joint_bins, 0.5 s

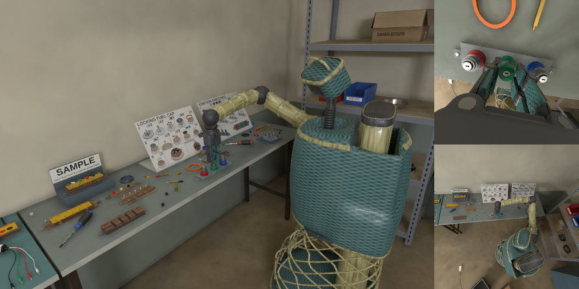R joints 110 24 85 110 109 87 -77, 605 81 76, 0 1 -100, -31 -95 0, 29. Torso joints 405. Base. Camera -155 1228 735, 49 -78 -39, -85 -52 -6

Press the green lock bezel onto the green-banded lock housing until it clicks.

130 128 129 128 129 129 128 43 127 128 128 128
